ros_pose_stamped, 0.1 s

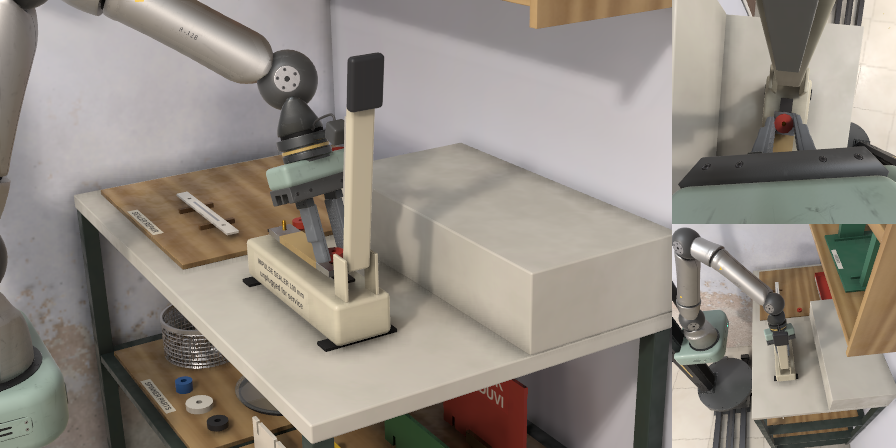R 463 -240 103, 7 -34 -94, -98 -21 0, 26. Base. Camera -122 -1436 645, 41 84 -36, 89 -46 -4
pose: {position: {x: 0.4632, y: -0.2400, z: 0.1031}, orientation: {x: 0.765, y: -0.620, z: 0.136, w: 0.109}}
gripper: {position: 0.0257}
base: {forward: 0.0000, left: 0.0000, turn_left: 0.000}

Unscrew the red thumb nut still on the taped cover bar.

pose: {position: {x: 0.4625, y: -0.2402, z: 0.1031}, orientation: {x: 0.881, y: -0.440, z: 0.154, w: 0.077}}
gripper: {position: 0.0158}
base: {forward: 0.0000, left: -0.0001, turn_left: 0.000}
